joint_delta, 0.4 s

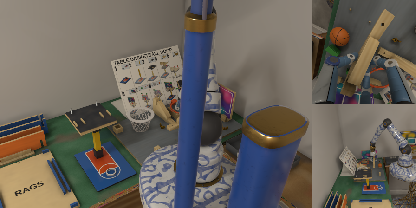R joints 30 32 -3 115 2 33 -36, 410 -224 906, -1 0 -100, 100 2 -1, 16, tips 0 -22 146, 6 11 141, -5 12 141. Torso joints 584. Base. Camera -461 493 1657, 72 -45 -53, -52 -85 1

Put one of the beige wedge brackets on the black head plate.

R336403452538531567798485t500530481i480480480m520480480 B500500500
